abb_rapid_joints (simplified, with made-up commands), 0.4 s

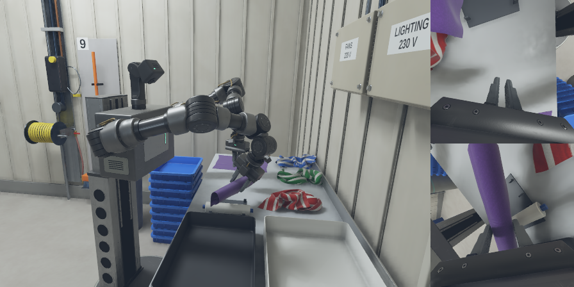R joints 110 -1 -123 65 -72 63 82, 520 -49 121, -48 17 -86, 81 -29 -51, 44. L joints 119 26 -113 119 -69 19 71, 461 185 122, 0 0 -100, -94 34 0, 13. Torso joints 624. Base. Camera 741 -1060 558, -29 92 -25, 95 30 1
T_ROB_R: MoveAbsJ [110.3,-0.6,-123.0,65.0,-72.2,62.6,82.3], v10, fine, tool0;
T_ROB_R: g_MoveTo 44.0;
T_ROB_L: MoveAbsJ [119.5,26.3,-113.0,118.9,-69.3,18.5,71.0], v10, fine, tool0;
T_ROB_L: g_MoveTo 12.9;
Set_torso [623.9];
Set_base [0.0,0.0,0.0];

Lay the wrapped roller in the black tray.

T_ROB_R: MoveAbsJ [110.3,-0.6,-123.1,65.0,-72.2,62.7,82.3], v50, fine, tool0;
T_ROB_R: g_MoveTo 38.1;
T_ROB_L: MoveAbsJ [119.5,26.3,-113.0,118.9,-69.3,18.5,71.1], v50, fine, tool0;
Set_base [0.0,0.0,-2.2];
